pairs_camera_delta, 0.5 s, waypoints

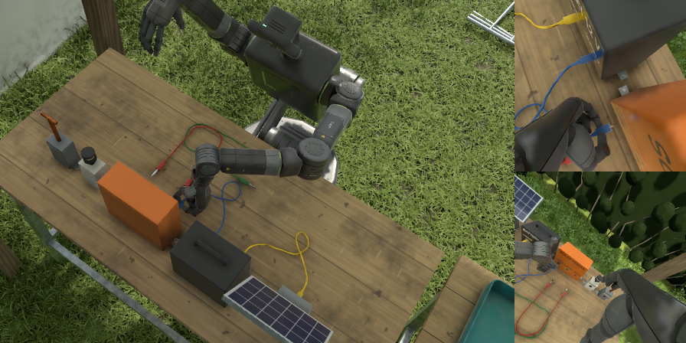R -237 -355 1446, -6 51 86, -56 70 -45, 96, tips 15 -12 123, 21 106 124, 4 106 125, -13 107 122, -28 104 102. L -235 100 1646, -77 24 59, -55 -72 -42, 2, tips 19 -34 107, 19 -57 108, 7 -45 63, -10 -43 56, -22 -42 51. Base. Camera 1527, 6 -51 -86

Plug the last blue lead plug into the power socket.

R: position x=+0 y=+0 z=+0 | L: position x=-7 y=+10 z=-7 rotation rx=+0.9 ry=+1.5 rz=+1.1 grip=-2 thumb thumb_x=+2 thumb_y=-11 thumb_z=-5 index index_x=+2 index_y=+12 index_z=-8 middle middle_x=+0 middle_y=+0 middle_z=+0 ring ring_x=+0 ring_y=+0 ring_z=+0 little little_x=+0 little_y=+0 little_z=+0 | base forward=+0 left=+0 turn_left=+0.0
